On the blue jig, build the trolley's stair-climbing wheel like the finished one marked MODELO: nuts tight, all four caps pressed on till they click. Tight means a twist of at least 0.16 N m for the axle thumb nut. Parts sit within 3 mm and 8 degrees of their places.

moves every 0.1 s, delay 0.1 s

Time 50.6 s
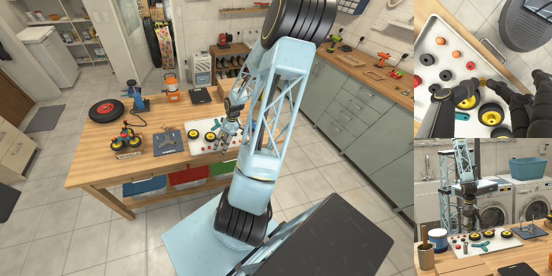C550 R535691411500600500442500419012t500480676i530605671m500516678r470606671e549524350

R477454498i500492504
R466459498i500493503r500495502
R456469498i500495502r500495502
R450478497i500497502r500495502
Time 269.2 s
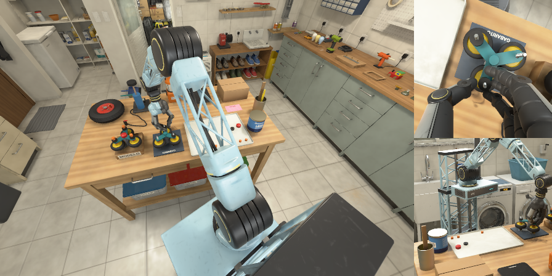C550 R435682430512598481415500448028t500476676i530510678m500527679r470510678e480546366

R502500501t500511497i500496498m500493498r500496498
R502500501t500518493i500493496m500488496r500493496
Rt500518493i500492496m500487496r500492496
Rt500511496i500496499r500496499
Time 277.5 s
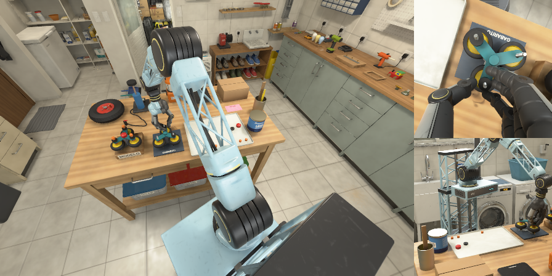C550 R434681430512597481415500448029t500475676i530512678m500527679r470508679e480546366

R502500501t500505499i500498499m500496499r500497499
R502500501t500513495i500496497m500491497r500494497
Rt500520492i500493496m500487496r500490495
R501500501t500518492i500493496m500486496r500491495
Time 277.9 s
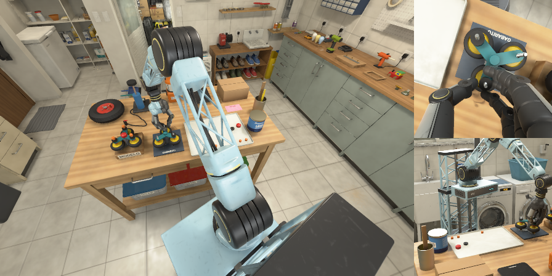C550 R435681430512597481415500448023t500482674i530506676m500528679r470501676e481546366

Ri500494498m500484496
Rt500514494m500483495r500497499
Rm500482495
hold
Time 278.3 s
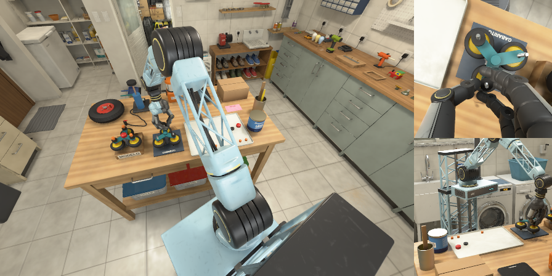C550 R435681430512597481415500448022t500484674i530499674m500529679r470495673e481546366

Ri500499500m500481495r500499500
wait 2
R500499500500501500500
R500499500500506500500
R500499500500511500500
R501499499500514500500
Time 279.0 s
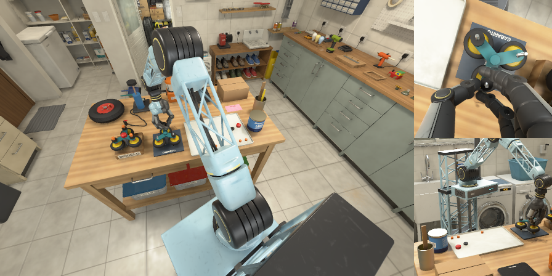C550 R435681430510597480412500453022t500484674i530499674m500529679r470495673e481546366

R501500499500514499500
R501500499500514499500
R500500499500514500500
R500499499500515500500
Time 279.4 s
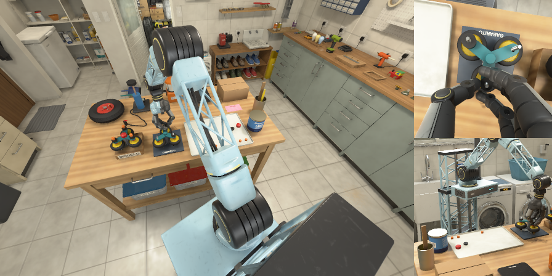C550 R436681430506597478404500472022t500484674i530499674m500529679r470495673e482545366

R501499499500515500500
R500500499500515500500
R500500499500515500500
R500500498500515499500
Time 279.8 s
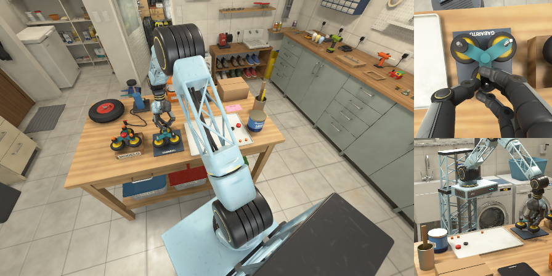C550 R436681430501597477400499495023t500484674i530499674m500530680r470495673e482545365

R500500498500515499500t500514495m500479493r500499500
R500500497500515500500
R500500497500515500500t500513495m500479493
R500500496500514500500
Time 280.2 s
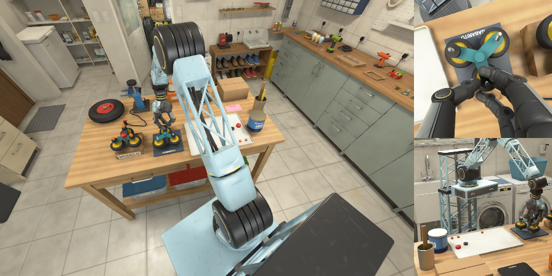C550 R436681430496597477401500514022t500485674i530499674m500530679r470494673e483543364

R499500496500513500500
R499500496500509500500m500479493
hold
hold
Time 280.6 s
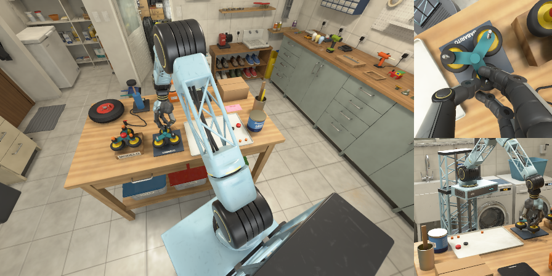C550 R436681429493597479404499529022t500485674i530499674m500530679r470494673e483542363

R498501497500498499500t500509496m500484495
R497501497500496499500t500503499m500494499
R496501498500495500500t500499500m500501500
R496501498500495500500i500501500r500501500
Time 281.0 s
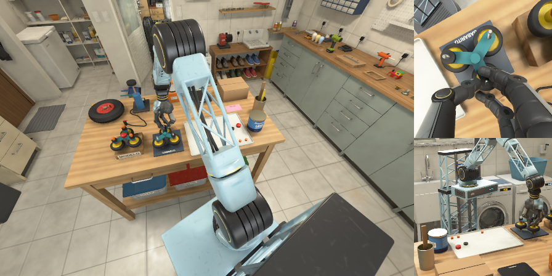C550 R436681429494598479403500526023t500483674i530499674m500530679r470494673e483542363

R496501498500496500500i500502500m500501500r500502500
R496501498500496500500t500500499m500501500
R497500499t500499499i500504500m500503500r500504500
R497500499499498500500t500494500i500511502m500506499r500512502
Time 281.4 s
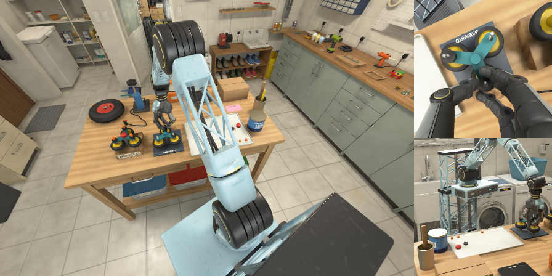C550 R435681429495598478402500520028t500480675i530501674m500531679r470495673e482543364

R497500499t500489501i500517503m500507499r500516503
Rt500486501i500518503m500506499r500523504
R499500500t500490501i500518503m500503500r500518503
Rt500496500m500500499r500517502
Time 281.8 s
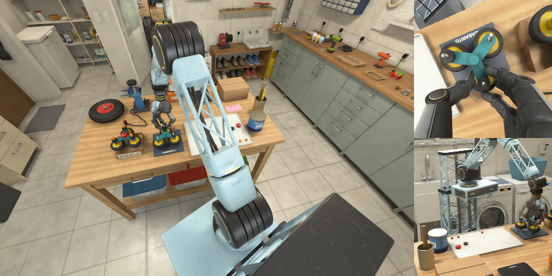C550 R434681429496597478402500519046t500469675i530518677m500538679r470515676e482544364

Rt500501500m500498500
Rt500503500i500503500m500497500
Rm500497500
Ri500501500m500497500
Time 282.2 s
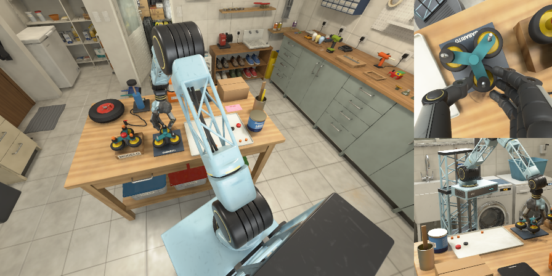C550 R434681429496597478402500519044t500469676i530528678m500536678r470528678e482544364

Rm500497500
Rm500497500
Rt500499500i500501500r500501500
R500497500m500498500
R500493500501500500500i500501500m500498500r500501500
